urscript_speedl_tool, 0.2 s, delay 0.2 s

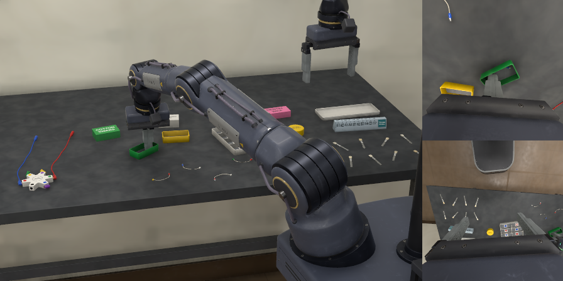R 276 590 1589, 0 100 0, -94 0 -35, 110. L -179 838 1714, -4 98 18, -97 0 -22, 0. Camera 856, 0 43 90, 100 1 0

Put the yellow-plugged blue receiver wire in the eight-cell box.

speedl(in_tool([0.000, 0.000, 0.000, 0.00, 0.00, 0.00]), a=5) # right
rq_move(0) # right
speedl(in_tool([-0.013, 0.002, -0.083, 0.00, 0.00, 0.00]), a=5) # left
rq_move(255) # left
